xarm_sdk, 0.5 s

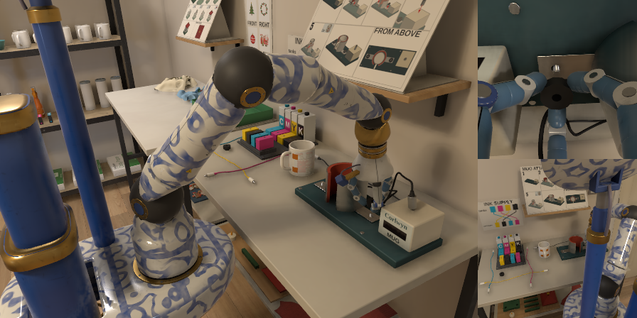R 545 -139 68, 19 6 -98, 50 85 15, 24, tips 0 -20 146, 17 9 146, -18 10 146. Base. Camera -66 -675 561, 39 82 -43, 89 -46 -6
arm.set_servo_cartesian([544.7, -139.1, 68.3, 171.5, 7.6, 148.6])
arm.set_gripper_position(142)
arm.move_thumb(0.0, -19.7, 145.7)
arm.move_index(16.9, 9.3, 146.0)
arm.move_middle(-18.0, 10.1, 145.6)
base.move(0.0, 0.0, 0.0)

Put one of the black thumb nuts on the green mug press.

arm.set_servo_cartesian([543.3, -137.3, 49.6, 171.3, 7.9, 148.5])
arm.set_gripper_position(53)
arm.move_thumb(0.0, -13.0, 143.0)
arm.move_index(8.1, 5.0, 142.1)
arm.move_middle(-9.0, 5.2, 141.7)
base.move(0.1, 0.0, 0.0)
